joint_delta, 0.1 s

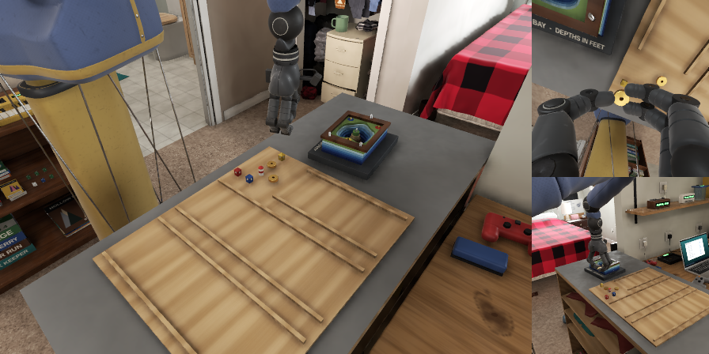R joints 107 16 -123 112 -58 5 -91, 653 0 970, 0 1 -100, 7 -100 -1, 12, tips 0 -20 158, 15 15 160, -15 15 160. Torso joints 807. Camera 953 -728 1438, -35 69 -63, 91 42 -4

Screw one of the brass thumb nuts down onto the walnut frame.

R509478484465521518330488t500503499i500496498m500496498
